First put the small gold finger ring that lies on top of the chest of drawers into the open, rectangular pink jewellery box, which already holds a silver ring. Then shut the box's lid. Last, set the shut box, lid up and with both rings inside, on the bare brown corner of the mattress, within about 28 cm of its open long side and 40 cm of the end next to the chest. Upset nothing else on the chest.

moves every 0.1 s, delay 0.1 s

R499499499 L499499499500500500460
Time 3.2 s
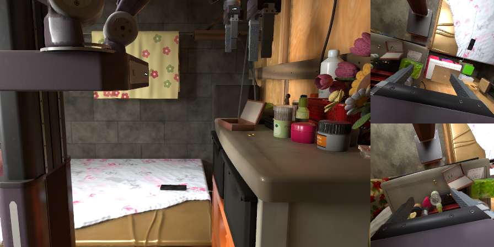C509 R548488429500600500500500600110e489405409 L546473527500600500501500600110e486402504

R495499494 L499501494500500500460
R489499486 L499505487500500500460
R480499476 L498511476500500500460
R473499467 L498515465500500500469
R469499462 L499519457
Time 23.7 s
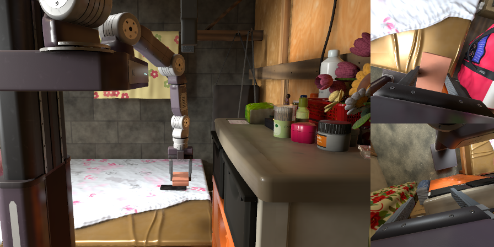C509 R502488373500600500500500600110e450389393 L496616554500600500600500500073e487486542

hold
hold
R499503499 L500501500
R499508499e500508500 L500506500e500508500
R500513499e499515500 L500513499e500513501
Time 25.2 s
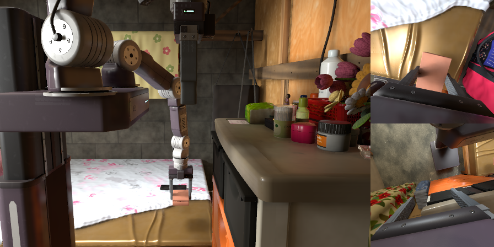C509 R502514373500600500500500600110e451412393 L497642554500600500600500500073e487511541

R500520499e500521500 L499519499e500520500
R500521499e500521500 L500520499e500521500
R499521499e500521500 L500521499e500522500
R499520499e499521500 L500520500e500521500
R499519499e499521500 L500518500e500519501
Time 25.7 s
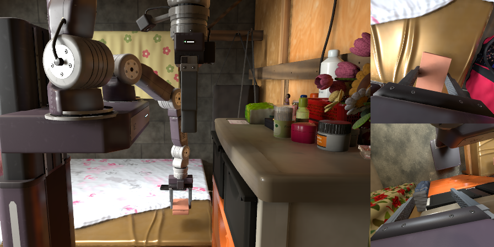C509 R502525373500600500500500600110e451423393 L497654554500600500600500500073e487523541

R500520499e500521500 L500518500e500519501
R500521499e500521500 L500520499e500521500
R499521499e500521500 L499521499e500522500
R499520499e499521500 L499519499e500520500
R500516499e498521501 L500515500e501516502
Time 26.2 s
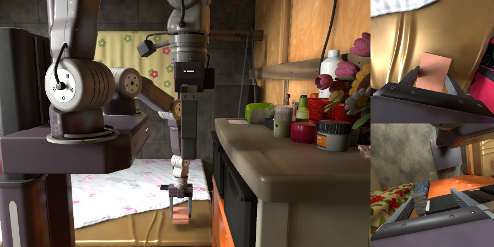C509 R502536373500600500500500600110e451434393 L496664554500600500600500500073e487534541

R500511499e497517501 L500510500e502511502
Re498509501 L500505500
R499502499
hold
hold
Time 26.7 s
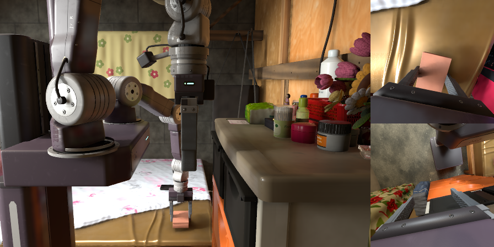C509 R502538373500600500500500600110e450439393 L497666554500600500600500500073e487536542

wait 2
L500502499
L500503499
L499504500
L499504500
L500504499
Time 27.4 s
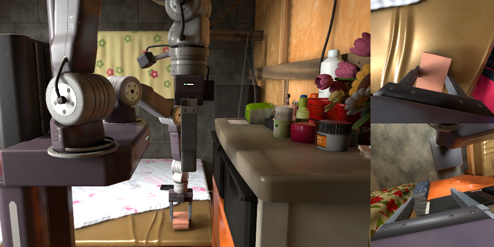C509 R502538373500600500500500600110e450439393 L496668554500600500600500500073e487539541

L500504499
L500504500
L500498499
hold
L500499500
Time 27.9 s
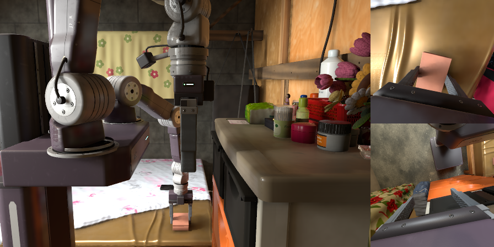C509 R502538373500600500500500600110e450439393 L497669554500600500600500500073e487539541

hold
hold
hold
L499499500500500500526
hold
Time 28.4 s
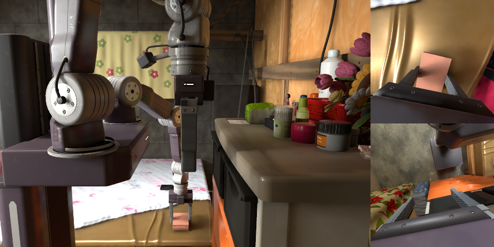C509 R502538373500600500500500600110e450439393 L497669554500600500600500500073e486539541

hold
hold
L500497499
L500488499
L500478500
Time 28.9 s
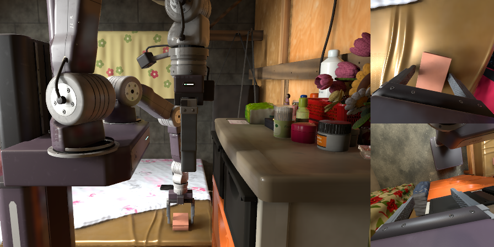C509 R502538373500600500500500600110e450439393 L496667554500600500600500500099e487537542

L499468499
L498461497
L495457495
L494459494
L495468494
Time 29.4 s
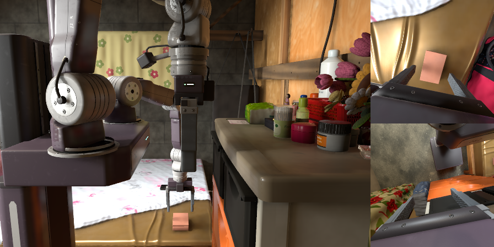C509 R502538373500600500500500600110e450439393 L495649553501600501600499500099e490516546

L496478496
hold
L499497499
hold
hold
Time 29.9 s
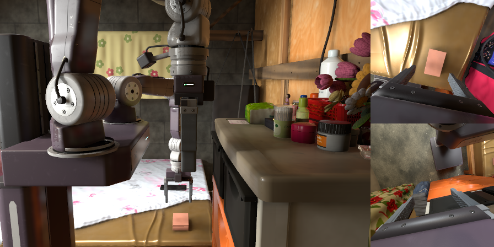C509 R502538373500600500500500600110e450439393 L494642552500600500600500500099e490510546

hold
hold
L500499499
L500499498
hold
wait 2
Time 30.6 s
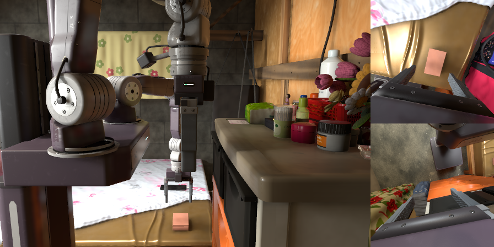C509 R502538373500600500500500600110e450439393 L494641551500600500600500500099e490510546

hold
hold
hold
hold
hold
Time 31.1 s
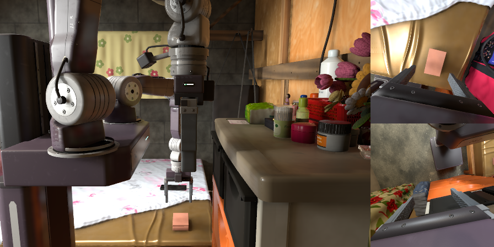C509 R502538373500600500500500600110e450439393 L494641551500600500600500500099e490510546

hold
hold
hold
hold
hold
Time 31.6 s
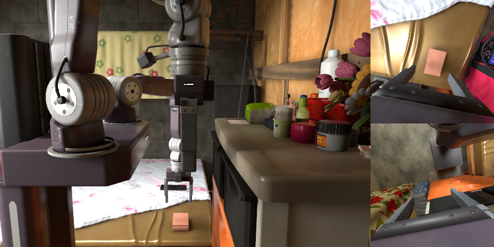C509 R502538373500600500500500600110e450439393 L494641551500600500600500500099e490510546

done
